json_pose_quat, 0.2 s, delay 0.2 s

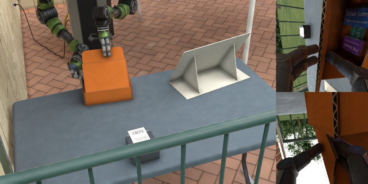R 522 -112 860, 97 22 -13, -22 98 0, 0, tips 0 -5 143, 12 8 147, -12 10 145. L 479 31 942, 85 -5 -53, -53 3 -85, 11, tips 0 14 144, 12 -14 146, -12 -14 146. Base. Camera 2191 -147 1876, -81 16 -57, 23 97 -5
{"right": {"position": [0.522, -0.112, 0.860], "rotation": [0.656, -0.083, 0.747, 0.072], "gripper": 0.000, "thumb": [0.000, -0.005, 0.143], "index": [0.012, 0.008, 0.147], "middle": [-0.012, 0.010, 0.145]}, "left": {"position": [0.479, 0.031, 0.942], "rotation": [0.332, -0.599, 0.637, -0.353], "gripper": 0.011, "thumb": [0.000, 0.014, 0.144], "index": [0.012, -0.014, 0.146], "middle": [-0.012, -0.014, 0.146]}, "base": [0.000, 0.000, 0.000]}

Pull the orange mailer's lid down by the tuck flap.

{"right": {"position": [0.523, -0.112, 0.856], "rotation": [0.651, -0.084, 0.751, 0.071], "thumb": [0.000, -0.007, 0.143], "index": [0.012, 0.010, 0.147], "middle": [-0.012, 0.011, 0.145]}, "left": {"position": [0.484, 0.031, 0.937], "rotation": [0.332, -0.599, 0.637, -0.354], "gripper": 0.016, "thumb": [0.000, 0.017, 0.145], "index": [0.012, -0.016, 0.147], "middle": [-0.012, -0.016, 0.147]}}
